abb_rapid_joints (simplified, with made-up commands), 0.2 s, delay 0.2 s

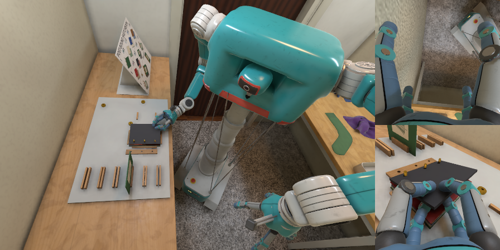R joints -40 5 -15 107 63 25 65, 286 -331 56, 94 -30 -17, -35 -77 -53, 12, tips 0 -12 122, 12 0 122, 0 13 122, -11 0 122. L joints 97 46 -94 83 -73 76 -37, 518 180 298, 0 0 -100, 0 -100 0, 126, tips 0 73 123, 73 0 123, 0 -73 123, -73 0 123. Torso joints 606. Base. Camera 714 -18 793, -57 -20 -79, -48 87 13
T_ROB_R: MoveAbsJ [-40.4,5.5,-15.1,107.2,62.5,24.9,65.0], v10, fine, tool0;
T_ROB_R: g_MoveTo 12.3;
T_ROB_R: Set_thumb [0.0,-12.3,121.9];
T_ROB_R: Set_index [12.0,0.0,122.5];
T_ROB_R: Set_middle [0.0,13.4,121.7];
T_ROB_R: Set_ring [-11.5,0.0,121.7];
T_ROB_L: MoveAbsJ [97.1,46.3,-94.4,83.5,-73.5,75.9,-37.1], v10, fine, tool0;
T_ROB_L: g_MoveTo 126.1;
T_ROB_L: Set_thumb [0.0,72.7,123.1];
T_ROB_L: Set_index [72.8,0.0,123.1];
T_ROB_L: Set_middle [0.0,-72.8,123.1];
T_ROB_L: Set_ring [-72.8,0.0,123.1];
Set_torso [606.1];
Set_base [0.0,0.0,0.0];

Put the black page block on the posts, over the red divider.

T_ROB_R: MoveAbsJ [-42.1,7.2,-15.9,107.8,62.0,26.3,66.7], v60, fine, tool0;
T_ROB_R: g_MoveTo 29.8;
T_ROB_R: Set_thumb [0.0,-22.4,122.9];
T_ROB_R: Set_index [21.1,0.0,123.5];
T_ROB_R: Set_middle [0.0,20.8,122.8];
T_ROB_R: Set_ring [-27.5,0.0,123.1];
T_ROB_L: MoveAbsJ [97.1,46.2,-94.4,83.4,-73.5,76.0,-37.1], v10, fine, tool0;
Set_base [0.1,0.0,0.0];
